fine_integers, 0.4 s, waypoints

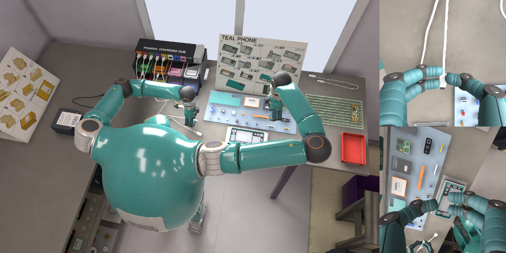R 350 -432 193, 0 0 -100, -94 -35 1, 14, tips 0 -16 130, 12 15 130, -12 15 131. L 343 -61 29, 0 -2 -100, 99 -12 0, 4, tips 0 12 129, 12 -8 130, -12 -11 131. Base. Camera -354 -322 1348, 44 18 -88, 21 -97 -9
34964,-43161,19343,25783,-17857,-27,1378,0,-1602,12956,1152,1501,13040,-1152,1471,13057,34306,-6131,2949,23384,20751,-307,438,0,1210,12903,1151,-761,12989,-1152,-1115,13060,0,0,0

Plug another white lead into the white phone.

34992,-43153,19329,25801,-17852,-24,1376,0,-1613,12944,1151,1447,13052,-1152,1465,13045,39047,-5305,6792,17477,25971,-110,0,0,33,12165,1152,142,12458,-1151,-13,12498,-10,1,1
